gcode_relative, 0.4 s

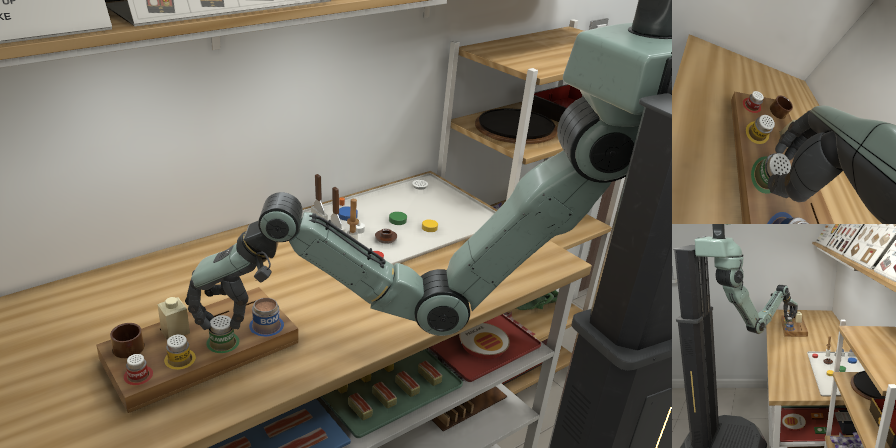R 363 580 101, 1 0 -100, 52 85 0, 35, tips 20 25 149, 31 79 150, 9 81 150, -13 50 73. Base. Camera -670 796 928, 79 -35 -51, -40 -92 2

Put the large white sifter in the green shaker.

G91 G1 X0.0 Y0.0 Z0.0 A0.0 B0.0 C0.0 S42.8
M100 (thumb) -0.2 -10.7 0.3
M100 (index) 0.5 6.2 0.6
M100 (middle) 0.0 7.4 0.3
